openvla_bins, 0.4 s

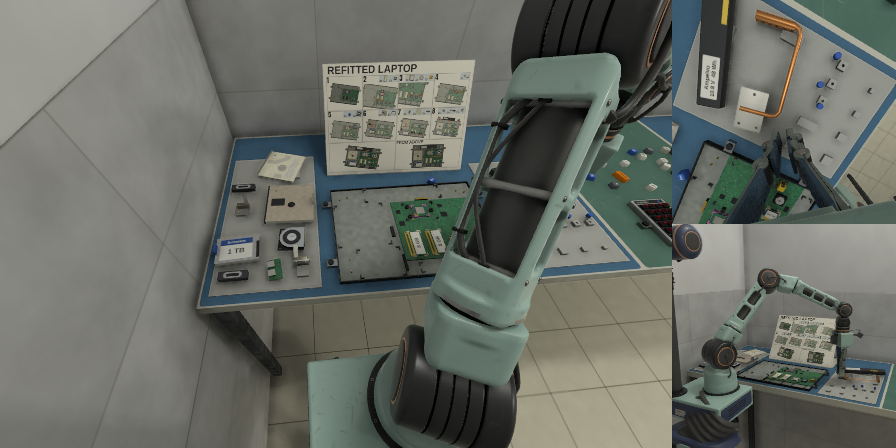R 480 -59 657, -1 62 79, 74 53 -41, 11. Base. Head -6 52. Camera 1399, 0 -62 -79

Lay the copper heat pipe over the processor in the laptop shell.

159 113 137 127 164 173 26 128 128 128 128 128
